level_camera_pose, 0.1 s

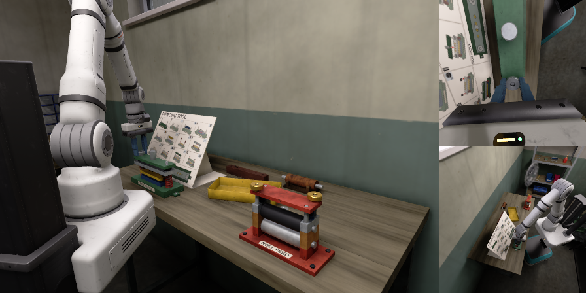R -332 279 1052, 0 100 0, -69 0 -72, 28. Base. Camera 402, -1 25 97, 100 5 0
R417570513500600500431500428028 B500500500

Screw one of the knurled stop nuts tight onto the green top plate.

R417570513500600500430500429042
